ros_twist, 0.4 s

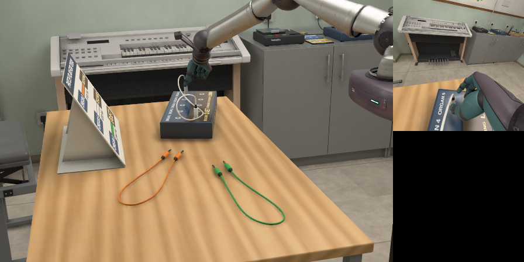R 501 -651 109, 38 -24 -89, -53 -85 0, 16, tips 15 25 124, 15 70 125, 6 43 70, -10 39 62, -21 39 57. Base. Camera 873 1288 615, -19 -92 -34, -98 21 -3

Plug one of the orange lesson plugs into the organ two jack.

twist: {linear: {x: -0.020, y: 0.122, z: 0.154}, angular: {x: -0.06, y: 0.31, z: 0.24}}
gripper: {position: 0.014}
thumb: {thumb_x: 0.000, thumb_y: 0.000, thumb_z: 0.000}
index: {index_x: 0.001, index_y: -0.003, index_z: 0.000}
middle: {middle_x: 0.000, middle_y: -0.001, middle_z: 0.003}
ring: {ring_x: 0.000, ring_y: 0.000, ring_z: 0.006}
little: {little_x: -0.001, little_y: -0.002, little_z: 0.004}
cmd_vel: {linear: {x: 0.000, y: 0.000}, angular: {z: 0.000}}
